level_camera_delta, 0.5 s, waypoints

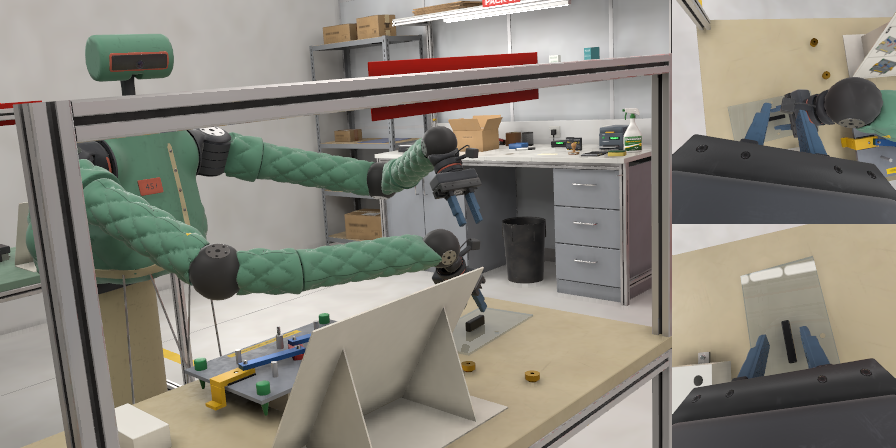R 287 551 1748, 39 80 45, 75 0 -66, 44. L 290 342 1750, 24 84 -49, -90 0 -43, 36. Base. Camera 616, -1 18 98, 100 8 0

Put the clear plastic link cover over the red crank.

R502541497500500500500 L500500500 B500500500
